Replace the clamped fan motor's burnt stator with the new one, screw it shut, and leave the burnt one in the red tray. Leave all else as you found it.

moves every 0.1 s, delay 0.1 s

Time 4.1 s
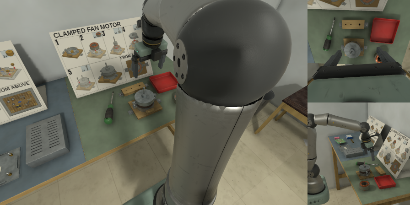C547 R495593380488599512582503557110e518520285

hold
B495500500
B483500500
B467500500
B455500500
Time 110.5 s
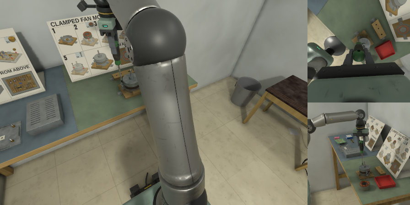C547 R462578393500600500506500600032e501529312

R499502500499454500500e507501505
R499502500499444500500
R500502500499442500500
R500502499500441500500
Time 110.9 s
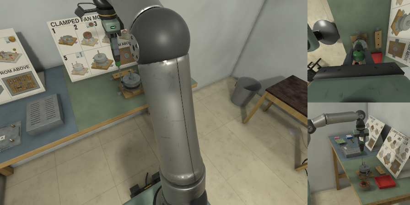C547 R462579393500600500451500587032e503530313

R500502499500442500500
R500502500499442500500
R500502500499442500500
R501502500499442500500
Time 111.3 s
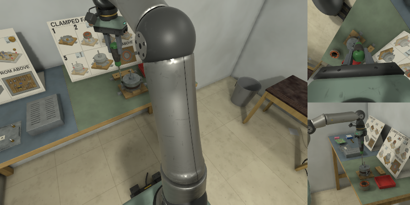C547 R462579393500600500401500516032e506530314

R501502499500442500500
R500502500500442500500
R500502500499441500500
R500502500499441500500e509503507
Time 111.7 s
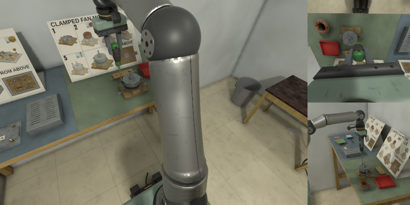C547 R462579393500600501425501434032e508530315

R501502500500442500500
R501502500499442501500
R500502501499442500500
R500502500500442500500
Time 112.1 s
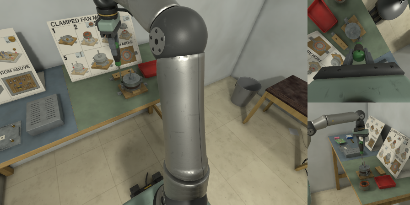C547 R462579393500600500504500400032e511530318

R500503500500442500500
R500503501499442500500
R500503501499442500500
R501503500499442501500
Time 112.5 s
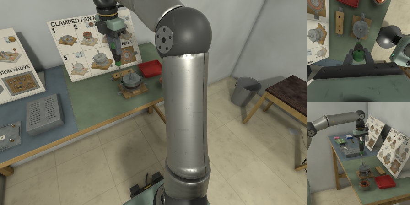C547 R462579393501600500580500440032e514532320

R500503500500441501500e511504508
R500503500499442500500
R500503501499446500500
R500503500499466500500
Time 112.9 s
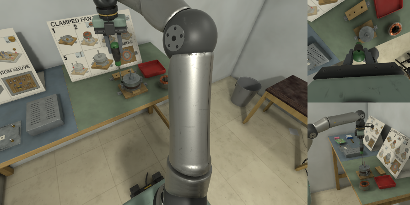C547 R462579393500600500597500524032e518533323

hold
hold
hold
R500498500499499500505
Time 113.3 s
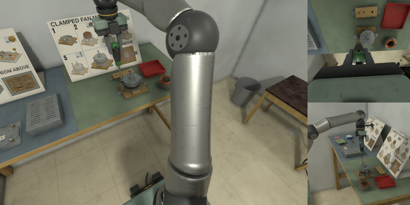C547 R462579393500600500586499551032e519534324

R500493500
R498487502500501500500
R494484507500505500500
R481489520500512500500
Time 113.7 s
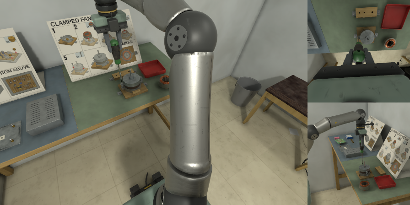C547 R462576394500600500586500552032e518534325

R468498531501518501500
R462508531504520502500
R463513524509519502500
R465521514516515503500
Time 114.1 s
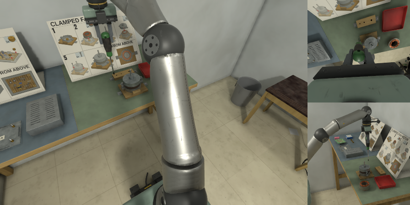C547 R450574404499600502596500530032e504545336

R468530505522511504500
R476532494526508504500
R481534486526505503500
R490535478526503503500
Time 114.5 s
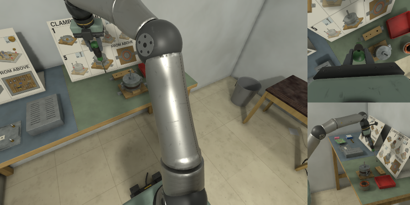C547 R436586407497595532599499511032e504538327

R498535472527501503500
R503532470525500502500
R504530474521499502500e497489472
R503528480515499502500
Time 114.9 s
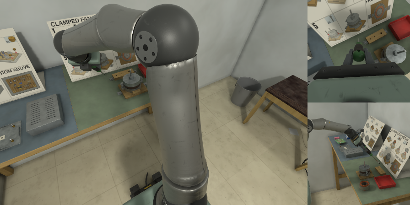C547 R433601397495574567600500508032e505527307

R501526482509500501500
R501525483507500500500
R501528485505500501500
R501528487504500501500
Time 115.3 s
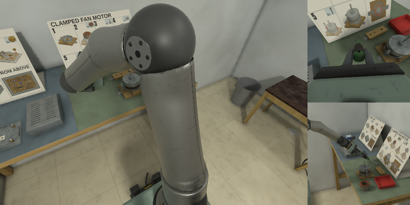C547 R434613388493560580600499509032e502526304

R502528490505501500500
R502526492504501500500
R501523494503501500500
R501519496502500500500
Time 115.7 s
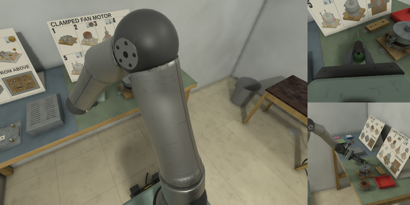C547 R435625384492553584600500509032e497529308

R500515498501500500500
R500509499501500500500
R500505500
hold
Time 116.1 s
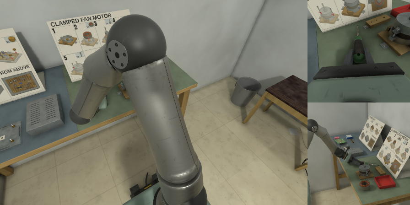C547 R435631382492549587600500509032e493532312

hold
R500501500499500500515
hold
R500500500
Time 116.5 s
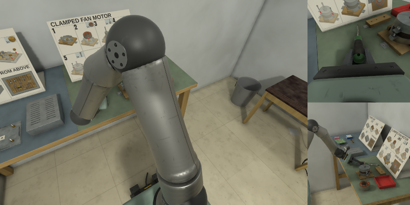C547 R435632382492550586600500509047e493532313

hold
hold
hold
R501485498497502500500
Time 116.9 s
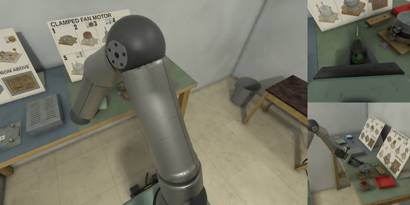C547 R435632382492550586600500509046e493532312

R502471496493506500474e516487481
R506472498491521501500e506496494
R509482502489536501500e489509512
R509492501485542504500e483516523
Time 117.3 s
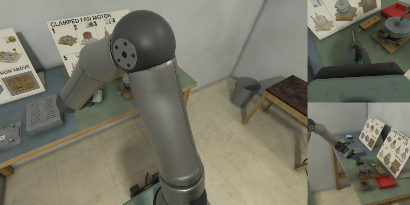C547 R437621382510559580599501486020e497529308

R510496501482543507500
R510499501480540512500
R509500501479537517500
R509498502482536521500
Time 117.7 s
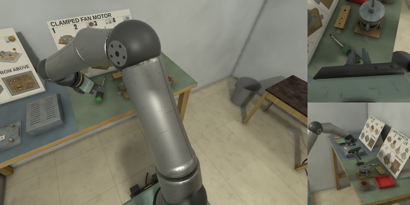C547 R441619382540581542572501430020e492536319

R507498502486537523500
R507498501490539524500
R507498501493540524500
R508497501497543521500
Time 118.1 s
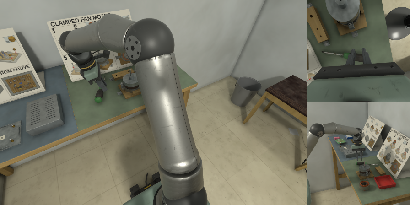C547 R444619383520598505520501402020e499537325

R508496502501545517500
R508496502502547510500
R509495502501550503500e503494491
R508496503500552500500
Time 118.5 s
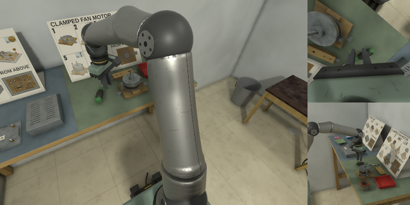C547 R448617384500600500451500413020e506533320

R508496504500552500500
R507495503500552500500
R508495504499552500500
R507495505499552500500
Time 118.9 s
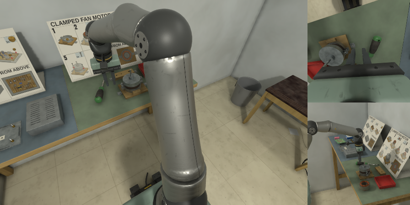C547 R452615386500600500403500475020e505531317

R507495505499552500500
R507495505498552500500
R508495506497552501500
R508496507499552500500
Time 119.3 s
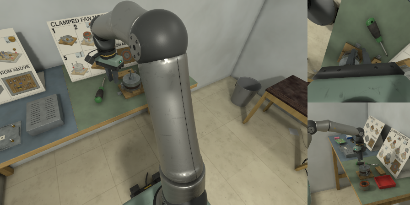C547 R455612388499600498415500553020e503531315

R509496507501550498500
R510503508501536498500
R513510509501520499500
R509509506501509499500
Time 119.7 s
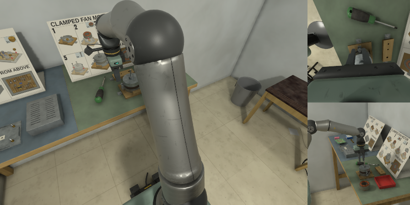C547 R459613391499600499462501593020e501531315

R503503502
hold
hold
R500500500
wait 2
R500506501
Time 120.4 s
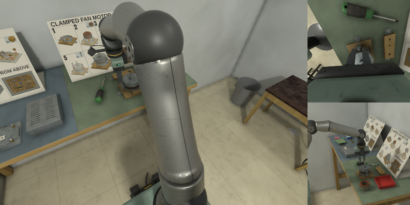C547 R461614393500600500467500594020e501531315

R500513501
R500514501
R500510500
R500507500
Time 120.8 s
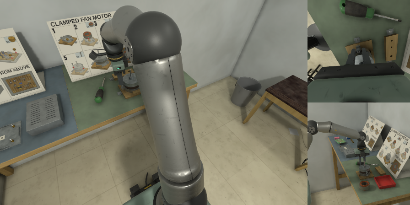C547 R461619393500600500467500594020e500532316

R500504500
R500502500
hold
R500500500500500500480
hold
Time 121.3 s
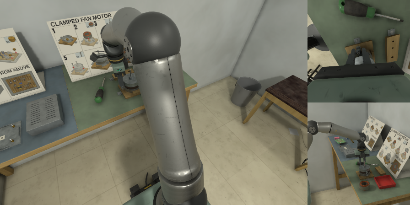C547 R461621393500600500467500594020e500532317

hold
hold
R500500500500498500500
R500500500500492500500e505500503
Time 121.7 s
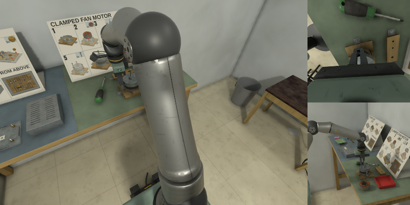C547 R461621393500600500466500594008e500532317

R500499500500486500500
R501498500500483500500
R500498499500482500500
R500498499500484500500
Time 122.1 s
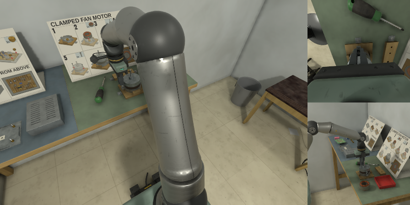C547 R461620393500600500447500585008e502532318

R501499500500487500500
R501500500500492500500
R500500500
hold
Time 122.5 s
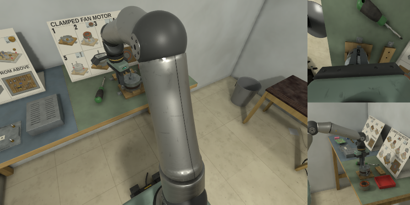C547 R461620392500600500433500575008e503532318

hold
hold
R500488500
R499477502
R494477512
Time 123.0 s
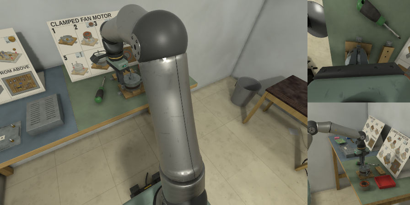C547 R461616393500600500434500575008e503532317

R488485525
R483501536
R480514543
R479520545500502500500
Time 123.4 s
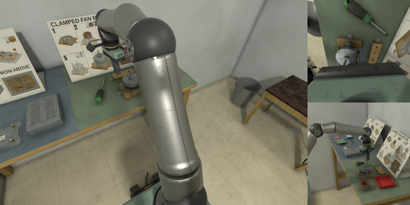C547 R455612405500600499434501575008e499537325

R481520540501506501500
R486518530501513501500
R491514520501517500500
R495508509501512500500
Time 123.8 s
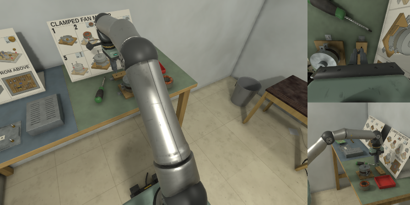C547 R448621420500600499445500583008e491553340

hold
R501500500500501500500
hold
hold
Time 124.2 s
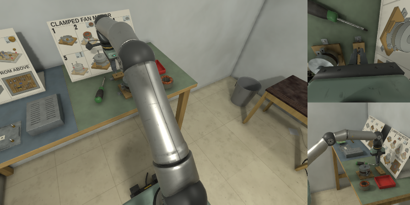C547 R447622422500600500451500587008e489556342

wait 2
R500501500
R500503500499500501500
R500505500
R501506501
R500506500
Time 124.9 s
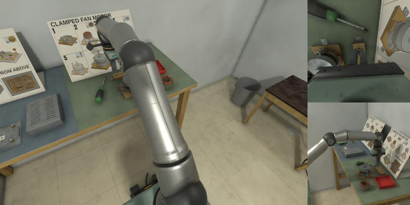C547 R447623422499600499451500587008e489556342

R500505500
R500505500
R500505500
R500506500
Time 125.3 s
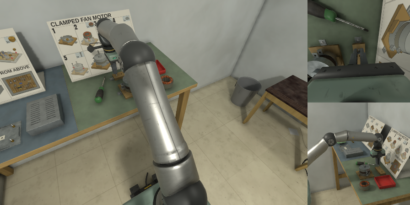C547 R447626422499600499451500587008e489557343

R500506500
R500505500
R500503500
R500502500500500500511
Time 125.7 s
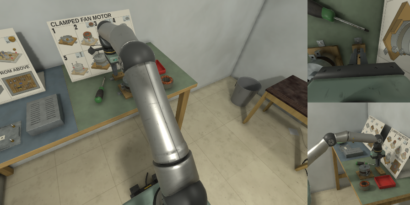C547 R447628422499600499451500587008e489557343

hold
hold
hold
hold
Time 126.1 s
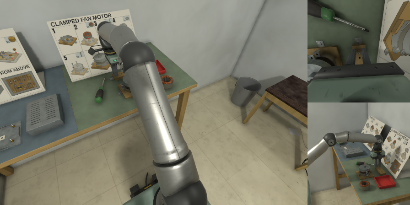C547 R447629422499600499451500587019e489557343

hold
hold
R503486499
R510474496500501501500
